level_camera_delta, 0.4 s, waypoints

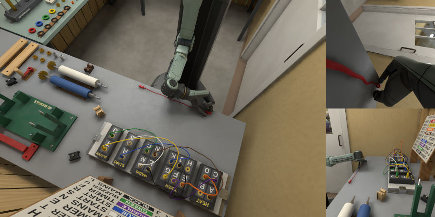R 262 838 357, 54 50 -68, 78 0 62, 12, tips 20 34 148, 20 78 150, 8 52 89, -14 49 80. Base. Camera 852, 2 91 41, 100 -2 0

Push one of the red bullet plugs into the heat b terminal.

R500500500500500500488t500508498i501491498m500500496r500500496 B500500500
